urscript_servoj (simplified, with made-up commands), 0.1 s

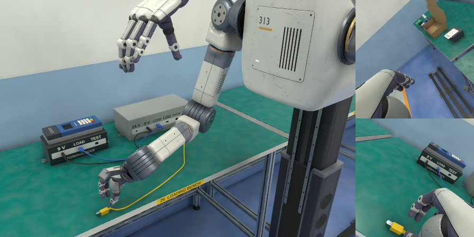R joints 9 12 -26 89 -31 -98 111, 492 -276 51, 20 -12 -97, 7 -99 14, 24, tips 15 28 124, 24 66 125, 6 67 125, -10 40 66, -21 39 60. L joints 116 14 -86 111 -99 95 -84, 449 -46 526, 0 0 -100, -100 0 0, 96, tips 15 12 123, 21 -106 124, 4 -106 125, -13 -107 122, -28 -104 102. Torso joints 859. Base. Camera 742 472 677, -51 -75 -43, -82 57 -1
right: servoj([0.1563, 0.2052, -0.4619, 1.5559, -0.5475, -1.7106, 1.9287])
right: rq_move(192)
right: set_thumb([0.015, 0.028, 0.124])
right: set_index([0.024, 0.066, 0.125])
right: set_middle([0.006, 0.067, 0.125])
right: set_ring([-0.010, 0.040, 0.066])
right: set_little([-0.021, 0.039, 0.060])
left: servoj([2.0303, 0.2468, -1.4987, 1.9314, -1.7310, 1.6584, -1.4702])
left: rq_move(0)
left: set_thumb([0.015, 0.012, 0.123])
left: set_index([0.021, -0.106, 0.124])
left: set_middle([0.004, -0.106, 0.125])
left: set_ring([-0.013, -0.107, 0.122])
left: set_little([-0.028, -0.104, 0.102])
set_torso([0.859])
set_base([0.000, 0.000, 0.0000])

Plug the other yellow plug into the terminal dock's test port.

right: servoj([0.1693, 0.1944, -0.4571, 1.4842, -0.5379, -1.6508, 1.9478])
right: set_ring([-0.010, 0.040, 0.065])
